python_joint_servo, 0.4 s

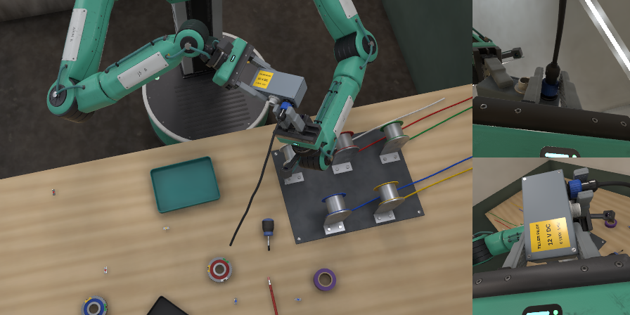R joints 70 28 -56 125 47 -64 -139, 551 52 419, 58 73 -36, 77 -63 -5, 60. L joints 57 20 -57 71 25 82 4, 636 65 441, -29 -40 87, 57 66 49, 24. Torso joints 665. Base. Camera 1112 -187 1519, -34 10 -93, 25 97 2
right.servo_j([1.226, 0.485, -0.976, 2.182, 0.819, -1.114, -2.421])
right.gripper.move(0.060)
left.servo_j([1.002, 0.350, -0.994, 1.241, 0.429, 1.432, 0.076])
left.gripper.move(0.024)
torso.move(0.665)
base.move(0.000, 0.000, 0.000)

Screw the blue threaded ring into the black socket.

right.servo_j([1.221, 0.486, -0.975, 2.188, 0.808, -1.107, -2.420])
right.gripper.move(0.050)
left.servo_j([0.968, 0.333, -0.969, 1.262, 0.470, 1.410, 0.054])
left.gripper.move(0.015)
